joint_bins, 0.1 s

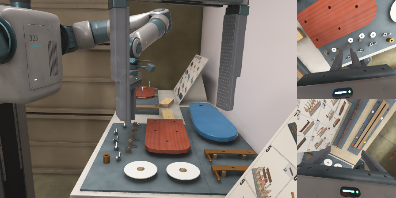R joints 111 58 -92 82 -81 107 -94, 619 -473 283, 0 0 -100, -86 -50 0, 128. L joints 104 23 -110 132 91 -72 99, 412 68 71, 0 1 -100, -12 -99 -1, 30. Torso joints 642. Base. Camera 636 -765 360, -18 95 -24, 98 19 2

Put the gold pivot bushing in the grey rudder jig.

128 128 128 128 128 128 128 255 127 117 130 120 130 129 133 59 128 128 128 128
